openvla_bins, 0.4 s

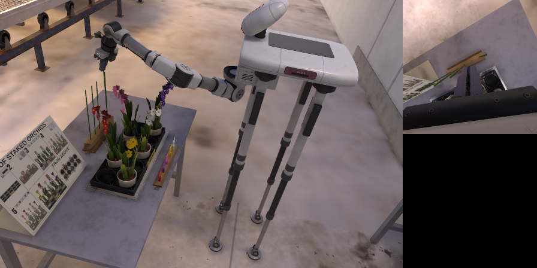R -485 -324 1500, -42 61 67, 45 -50 74, 4. Base. Camera 1107, 13 -78 -61

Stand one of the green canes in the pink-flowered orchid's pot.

195 128 107 128 127 128 1 128 128 128
